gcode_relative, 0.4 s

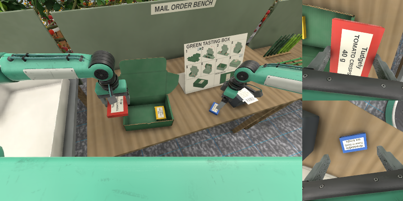R 507 -391 89, 0 0 -100, -80 60 0, 101. L 435 151 179, 0 1 -100, -15 99 1, 87. Base. Head 0 55. Camera 126 -3 639, 57 0 -82, 0 -100 0

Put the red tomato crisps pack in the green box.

T1 G91 G1 X-0.6 Y-1.2 Z0.0
T2 G91 G1 X18.8 Y-79.7 Z-52.2 A0.1 B0.1 C-0.9 S85.6
